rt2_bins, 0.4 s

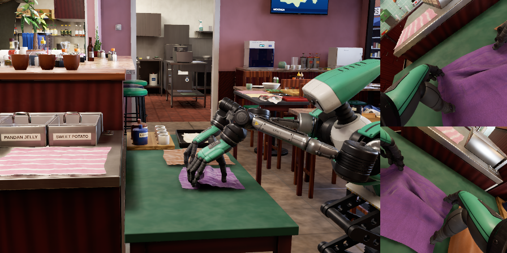R 707 37 22, -5 14 -99, 100 -1 -5, 96, tips 16 -12 123, 21 102 126, 4 106 125, -13 107 121, -28 105 102. L 727 224 25, -2 -10 -99, -100 -1 3, 83, tips 15 2 125, 21 -96 125, 4 -96 125, -12 -96 122, -28 -96 106. Base. Camera 962 1507 432, -13 -97 -18, -99 13 2

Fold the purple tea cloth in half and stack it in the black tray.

0 129 128 128 128 131 129 0 128 128 128 128 128 128 128 128 128 128 128 128 128 128 128 133 127 128 127 131 128 35 128 128 128 128 128 128 128 128 128 128 128 128 128 128 128 128 128 128
